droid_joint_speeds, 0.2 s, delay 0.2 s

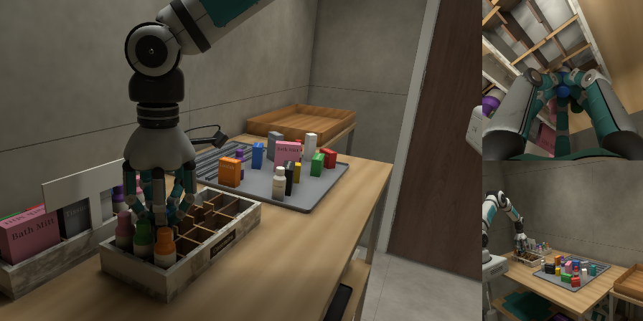R joints -26 54 72 0 55 -56, 652 293 90, -1 -1 -100, 13 99 -1, 15, tips 0 -15 146, 15 -5 146, 9 12 147, -9 12 146, -15 -5 146. Torso joints 721. Base. Camera 377 707 354, 32 -89 -32, -94 -35 5

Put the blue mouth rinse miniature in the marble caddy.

[0.00, 0.00, 0.00, 0.00, 0.00, 0.00, 0.88, 0.000, -0.017, 0.007, 0.023, -0.007, 0.010, 0.010, 0.020, 0.009, -0.009, 0.019, 0.008, -0.024, -0.005, 0.010, 0.000, 0.000, 0.000, 0.00]
